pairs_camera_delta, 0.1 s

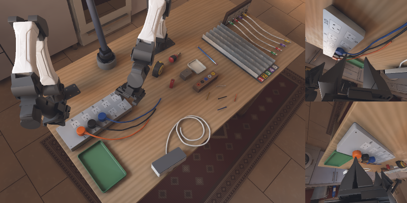R -359 92 938, 45 47 76, -3 -84 54, 0. L -102 0 1016, -41 77 48, 87 50 -6, 50. Camera 1761, 6 -54 -84

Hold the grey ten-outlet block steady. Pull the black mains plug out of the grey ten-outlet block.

R: position x=-6 y=-5 z=+3 rotation rx=-1.0 ry=-0.4 rz=-6.4 | L: position x=-49 y=+22 z=-14 rotation rx=-5.7 ry=+3.7 rz=+7.9
